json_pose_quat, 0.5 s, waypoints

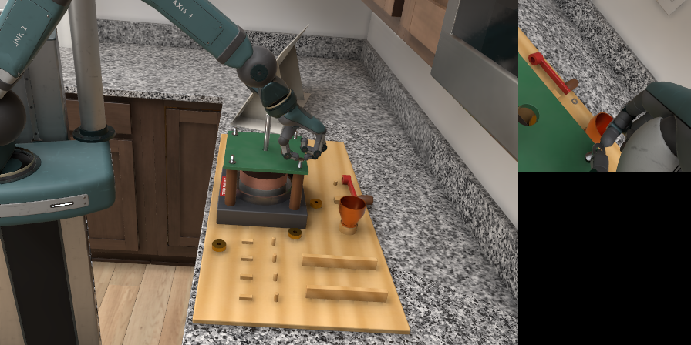R 158 583 1082, 3 0 -100, 15 99 0, 3, tips 18 33 107, 18 58 108, 6 44 65. Base. Camera 980 180 1556, -82 31 -49, 31 95 8
{"arm": {"position": [0.158, 0.583, 1.082], "rotation": [0.013, 0.077, 0.997, 0.000], "gripper": 0.003, "thumb": [0.018, 0.033, 0.107], "index": [0.018, 0.058, 0.108], "middle": [0.006, 0.044, 0.065]}, "base": [0.000, 0.000, 0.000]}

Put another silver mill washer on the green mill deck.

{"arm": {"position": [0.159, 0.583, 1.081], "rotation": [0.011, 0.069, 0.998, -0.002], "gripper": 0.000, "thumb": [0.018, 0.034, 0.106], "index": [0.019, 0.055, 0.106], "middle": [0.006, 0.044, 0.067]}}
